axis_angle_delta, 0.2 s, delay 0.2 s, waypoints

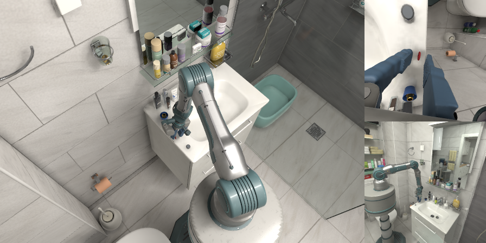R 520 -131 863, 6 20 -98, 26 94 21, 30. Camera -13 304 2272, 35 -33 -88, -65 -76 2

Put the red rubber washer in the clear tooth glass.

position: -0.1 -0.2 -0.4; rotation: 0.99 -0.09 -0.08 0.1
